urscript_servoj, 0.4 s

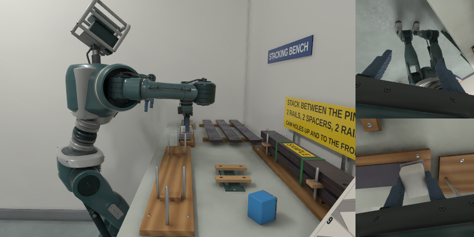R joints 85 40 -86 110 -93 92 99, 424 -143 89, 0 0 -100, -49 -87 0, 39. L joints 115 57 -120 90 -50 89 -161, 431 283 154, -30 -34 -89, -6 -93 37, 86. Torso joints 391. Base. Camera -279 -1074 335, 56 81 -16, 82 -57 -1
servoj([1.4859, 0.7058, -1.4976, 1.9182, -1.6317, 1.6126, 1.7258]) # right
rq_move(165) # right
servoj([2.0084, 0.9884, -2.0864, 1.5643, -0.8779, 1.5489, -2.8042]) # left
rq_move(55) # left
set_torso([0.391])
set_base([0.000, 0.000, 0.0000])

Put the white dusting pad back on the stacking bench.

servoj([1.4837, 0.7882, -1.4913, 1.8859, -1.6291, 1.6012, 1.3049]) # right
rq_move(188) # right
set_base([0.000, 0.000, 0.0003])
